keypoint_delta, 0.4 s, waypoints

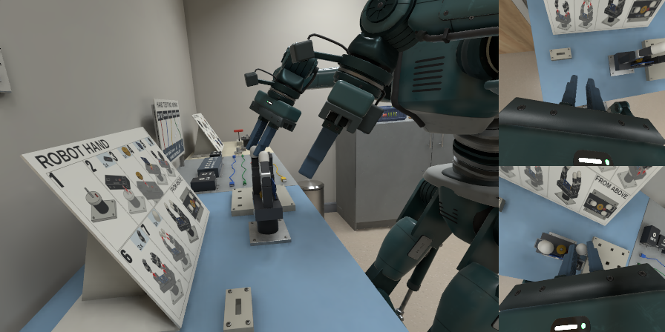R 6 100 618, -51 86 7, -52 -37 77, 20. L 81 95 386, -48 86 16, 30 0 95, 18. Base. Camera 301, -2 22 97, 100 8 0

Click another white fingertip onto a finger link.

R498514506492493516513508485 L499500500 B500500500
